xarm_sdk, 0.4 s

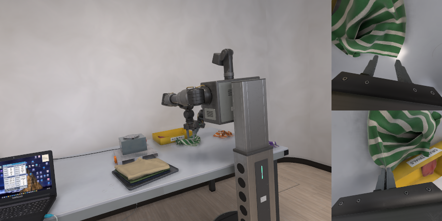R 642 -51 73, 36 27 -89, 10 94 32, 3. L 509 78 82, -1 0 -100, -89 -45 0, 48. Base. Camera -990 899 545, 92 -37 -12, -38 -92 -11
right.set_servo_cartesian([641.7, -50.6, 73.2, 160.2, 18.4, 167.7])
right.set_gripper_position(20)
left.set_servo_cartesian([509.0, 78.2, 81.9, 179.7, 0.4, -63.2])
left.set_gripper_position(369)
base.move(0.0, 0.0, 0.0)

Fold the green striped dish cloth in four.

right.set_servo_cartesian([641.6, -51.0, 73.4, 160.2, 18.4, 167.7])
right.set_gripper_position(32)
left.set_servo_cartesian([506.2, 77.9, 56.7, 179.6, 0.2, -61.9])
